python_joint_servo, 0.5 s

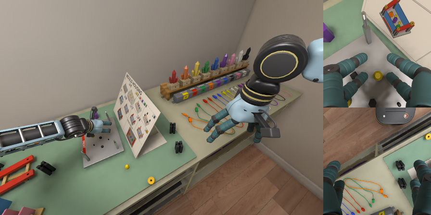R joints -22 130 43 126 127 -80 -36, 358 -201 301, 0 0 -100, 0 100 0, 112, tips 19 -66 131, 19 66 131, -19 66 131, -19 -66 131. L joints 88 67 -116 101 -131 30 -38, 575 313 62, 63 -12 -76, -18 -98 1, 29, tips 19 23 131, 19 -23 131, -19 -24 131, -19 24 131. Torso joints 704. Base. Head 0 43. Camera 137 1 609, 73 1 -68, 1 -100 0
right.servo_j([-0.393, 2.262, 0.748, 2.193, 2.223, -1.391, -0.620])
right.gripper.move(0.112)
right.move_thumb(0.019, -0.066, 0.131)
right.move_index(0.019, 0.066, 0.131)
right.move_middle(-0.019, 0.066, 0.131)
right.move_ring(-0.019, -0.066, 0.131)
left.servo_j([1.535, 1.163, -2.030, 1.769, -2.290, 0.518, -0.670])
left.gripper.move(0.029)
left.move_thumb(0.019, 0.023, 0.131)
left.move_index(0.019, -0.023, 0.131)
left.move_middle(-0.019, -0.024, 0.131)
left.move_ring(-0.019, 0.024, 0.131)
torso.move(0.704)
base.move(0.000, 0.000, 0.000)
head.move(0.007, 0.746)

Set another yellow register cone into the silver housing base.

right.servo_j([-0.393, 2.263, 0.748, 2.191, 2.224, -1.392, -0.622])
left.servo_j([1.724, 1.458, -2.100, 2.043, -1.711, 0.633, -1.594])
